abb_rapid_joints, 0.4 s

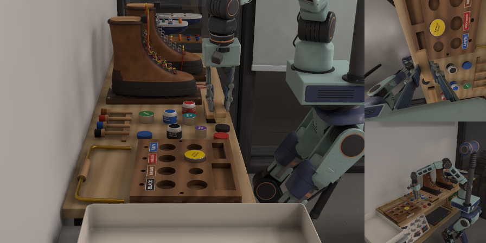R joints -62 37 -17 80 7 69 131, 388 409 154, 0 -11 -99, 100 6 -1, 31. Torso joints 331. Base. Camera 524 1905 687, -2 -93 -37, -100 2 1
MoveAbsJ [-62.0,37.1,-17.3,80.2,6.7,69.0,131.4], vmax, fine, tool0;
g_MoveTo 30.7;
Set_torso [330.5];
Set_base [0.0,0.0,0.0];

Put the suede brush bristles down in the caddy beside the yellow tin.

MoveAbsJ [-63.3,46.2,-16.5,73.8,9.1,66.2,137.5], vmax, fine, tool0;
g_MoveTo 22.6;
Set_base [-0.1,0.1,0.0];
